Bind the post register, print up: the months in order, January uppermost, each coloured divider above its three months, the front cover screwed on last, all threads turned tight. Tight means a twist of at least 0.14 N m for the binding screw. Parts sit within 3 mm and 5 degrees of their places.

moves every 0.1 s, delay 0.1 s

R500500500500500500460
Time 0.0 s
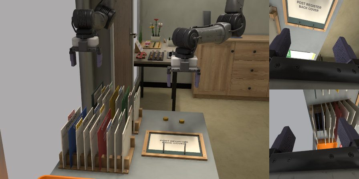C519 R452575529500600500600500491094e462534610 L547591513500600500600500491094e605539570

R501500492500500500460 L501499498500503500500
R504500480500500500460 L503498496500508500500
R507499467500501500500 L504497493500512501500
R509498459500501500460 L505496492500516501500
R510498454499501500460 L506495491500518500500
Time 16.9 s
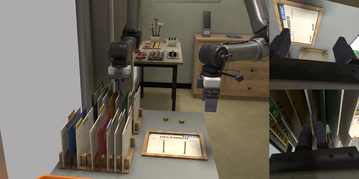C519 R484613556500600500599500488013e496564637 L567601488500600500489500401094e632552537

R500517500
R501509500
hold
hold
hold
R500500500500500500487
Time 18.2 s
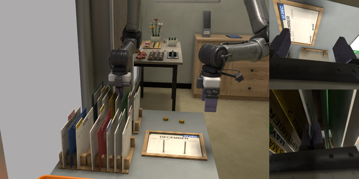C519 R483619557499600500599501488002e496564637 L566601488500600500488500401094e632552537

R500471499494500500500
R500460498490500501500
R499455495487500501500
R497456491485500501500
R494459482484501501500
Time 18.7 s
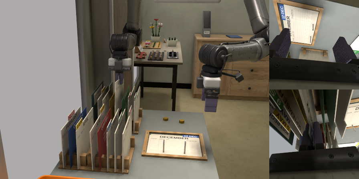C519 R483600555498599483599500488002e496562642 L567601488500600500489500401094e632552537

R492463472482501501500e502503494
R492466463481501501500
R491469458481502501500
R492471456480502500500
R496471457480503499500
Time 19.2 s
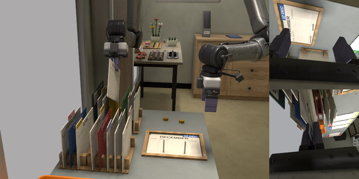C519 R479581537496587451599497486002e496564638 L567601488500600500489500401094e632552537

R505474463482503497500
R516479469483503493500
R525486477485503489500
R532493485486502486500
R533502489487501485500
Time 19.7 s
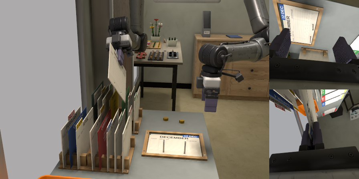C519 R486570520502568426596479484002e502568628 L566601488500600500488500401094e632552537

R531510492487501485500
R529517492487502486500
R527524493488502486500
R526529495489503485500e511494512
R524532497490505484500
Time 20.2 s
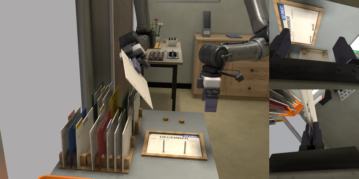C519 R503578515515546412586450489002e514565634 L567601488500600500489500401094e632552537

R526535497492507484500
R526536497493509485500
R526536498495510485500
R526536499497510484500
R526536500498510484500
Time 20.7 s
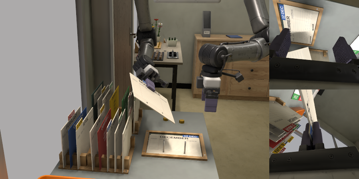C519 R517598514511529405565426485002e516563637 L567601488500600500489500401094e632552537

R526535501498511485500
R526533501498511485500
R525530501498510484500
R523528501498510483500
R521526503498509484500
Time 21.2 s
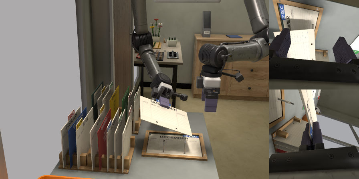C519 R531616514500524403536410478002e509567629 L567601488500600500489500401094e632552537

R520524503497509484500
R518522503497509484500
R515519503498509485500
R511516503499507487500
R507511502499505491500
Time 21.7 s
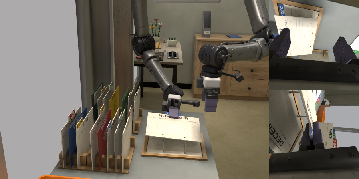C519 R540628516490521403504402478002e511569618 L567601488500600500488500401094e632552537

hold
R501501499500500499500
R500500500
hold
R500500500
R500501498
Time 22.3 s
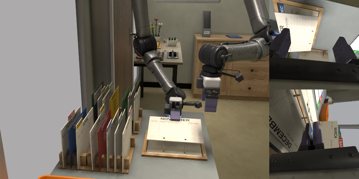C519 R542630516488521403498402479002e513570615 L566601488500600500489500401094e632552537

R500503498
R500504499
R500507500
R500512500
R500516499
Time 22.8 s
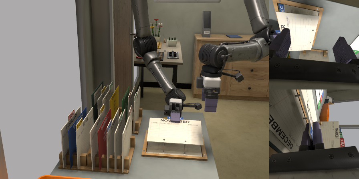C519 R542632516488521403498402479002e513570613 L567601488500600500489500401094e632552537

R499519499502500500500
R500518499503500499500
R500515500
R500510500501500500500
hold
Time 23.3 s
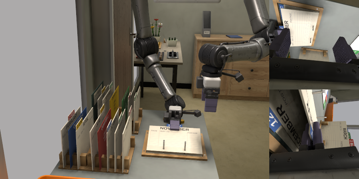C519 R542641515488524404497403477002e514570605 L567601488500600500489500401094e632552537

hold
hold
R500500500500501500527
hold
R500500500500500500500
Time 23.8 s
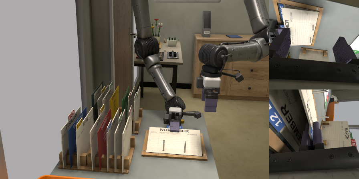C519 R542642515487524404497403476003e515570603 L566601488500600500489500401094e632552537

hold
hold
hold
R501500501500500500514
R501500509
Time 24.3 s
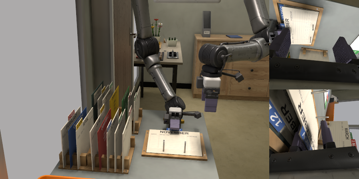C519 R542642515488524404497403476034e514570603 L567601488500600500489500401094e632552537

R503499520
R504499534
R506499541500499500500
R506498535502495502500
R505497524503491503470
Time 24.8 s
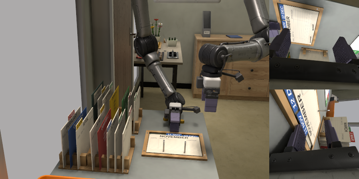C519 R544642530489525404498403475043e514570614 L567601488500600501488501401094e632552537

R504497511505488504500
R504497502506486506500
R503495495506484507500
R501495489506483507500
R500494484506483508500
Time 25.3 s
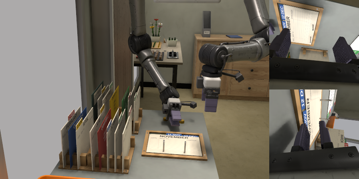C519 R546640533510535407515407467019e506568624 L567601488500600500489500401094e632552537

R500493479505484509500
R498492476504484509500
R496492473504484509500
R494491471504485510500
R493489470503485511500
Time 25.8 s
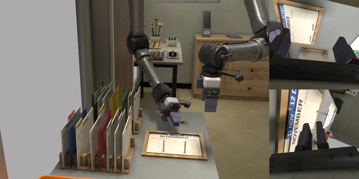C519 R544636521530546417541415468013e503569623 L566601488500600500489500401094e632552537

R491488470504486512500
R487488470505487512500
R485487470506488512500
R481485471507489513500
R478483472509490514500e504502472
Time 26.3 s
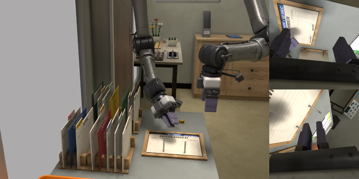C519 R538629504538561430566429475013e511570613 L567601488500600500489500401094e632552537

R476482473510490514500e498502469
R472480474511491514500
R468478476511492514500
R467477480512493513500
R465477482513493512500
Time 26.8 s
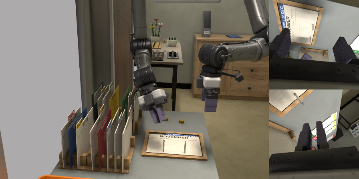C519 R523618490529581450586454477013e508571597 L566601488500600500488500401094e632552537

R462477485514493512500
R460477488514493512500
R458480491514493511500
R456483494515493511500
R455487498515494511500
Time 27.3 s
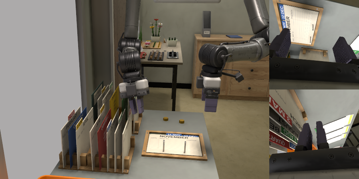C519 R501606484515596476596480480013e494568578 L567601488500600500489500401094e632552537

R457491500514494510500
R464495502513494508500
R471499502510495507500
R484515501506498504500
R495531501
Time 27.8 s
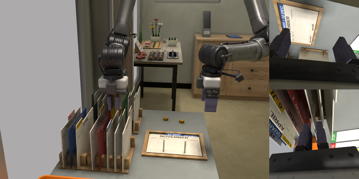C519 R481603484500600499599500488013e481562566 L566601488500600500489500401094e632552537

R501535501
R501529501
R500520500
R500513499
hold
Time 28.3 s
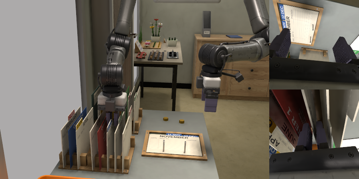C519 R481618484500600500599500488013e482562565 L566601488500600500489500401094e632552537

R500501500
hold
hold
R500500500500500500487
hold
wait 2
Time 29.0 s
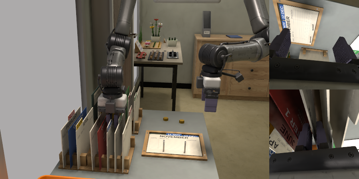C519 R481619484500600500599500488010e482562565 L567601488500600500489500401094e632552537

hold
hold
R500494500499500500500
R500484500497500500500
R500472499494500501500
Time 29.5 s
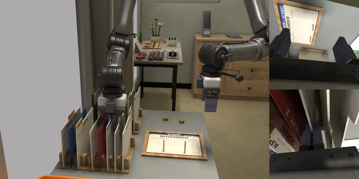C519 R481618484499600500599500488002e482562565 L567601488500600500489500401094e632552537

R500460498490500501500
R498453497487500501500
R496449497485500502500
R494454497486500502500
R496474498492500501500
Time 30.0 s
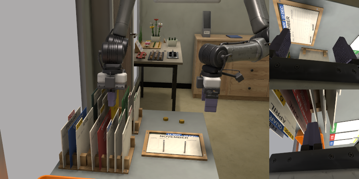C519 R480597483497598480599500488000e479564573 L567601488500600500489500401094e632552537

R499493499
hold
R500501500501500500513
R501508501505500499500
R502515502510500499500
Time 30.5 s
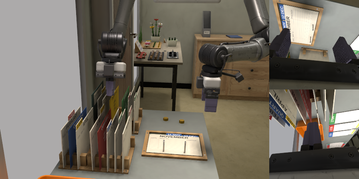C519 R479590482496596473599500488000e478564574 L567601488500600500489500401094e632552537

R504518502512500498500
R503519502512500498500
R503519502512500498500
R503520502511500499500
R502526501507500499500
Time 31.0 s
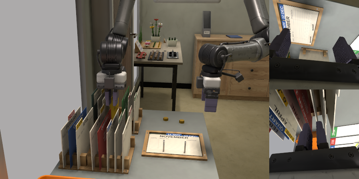C519 R481600483500600494599500488013e479562567 L566601488500600500488500401094e632552537

R500533500
R500534500
R500529500
R500521500
R500513500
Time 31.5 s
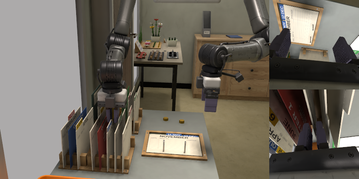C519 R481616484501600500599500488013e482562565 L567601488500600500488500401094e632552537

R500506500
hold
hold
R500499500500500500487
hold
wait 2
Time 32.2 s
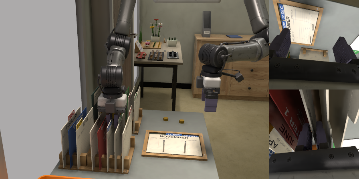C519 R481619484500600500599500488013e482562564 L567601488500600500489500401094e632552537

hold
hold
R500498500
R500490500498500500500
R500478499495500501500
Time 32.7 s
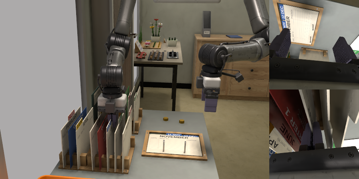C519 R481619484500600500599500488002e482562564 L566601488500600500488500401094e632552537

R500465498492500501500
R500456497489500501500
R497449498486501501500
R494446499483501501500
R492446500481501501500
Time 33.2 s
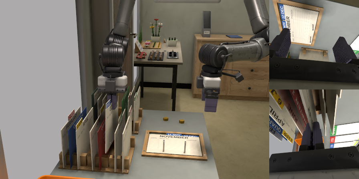C519 R481599483498598483599500488002e479564572 L567601488500600500489500401094e632552537

R493447501481502501500
R494452502481503499500
R497459502481504497500
R501469503482505495500
R506477504483505493500
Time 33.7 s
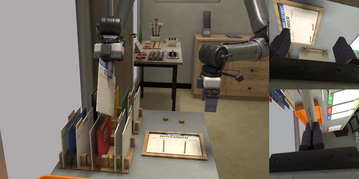C519 R477572484497586450598494484002e476566581 L566601488500600500489500401094e632552537

R512487505484505491500
R517496506485504489500
R522506507486504487500
R526514507487504486500
R529521508488504485500
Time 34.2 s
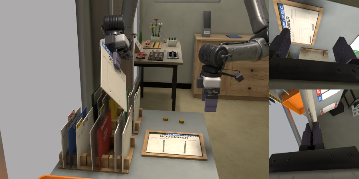C519 R485567487506568427593470480002e486570594 L566601488500600500489500401094e632552537

R531526509489503485500
R534530510490503484500
R536533511490504484500
R537535512491505484500
R536537513491505484500
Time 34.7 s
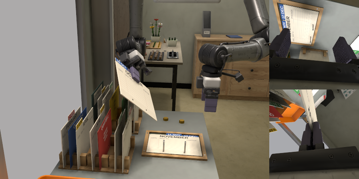C519 R502581492517548414579441483002e503571612 L566601488500600500488500401094e632552537

R535537513492506483500
R535537514493507483500
R535538514495508484500
R533538516496510484500
R531536517497511484500
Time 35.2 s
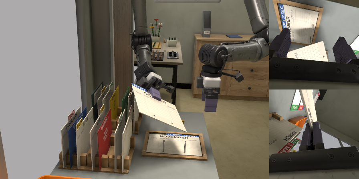C519 R522602499518530406554418484002e510569622 L567601488500600500489500401094e632552537

R529536518498511485500
R526533518498511485500
R523530518498511485500
R518527517498512486500
R514523516498513486500
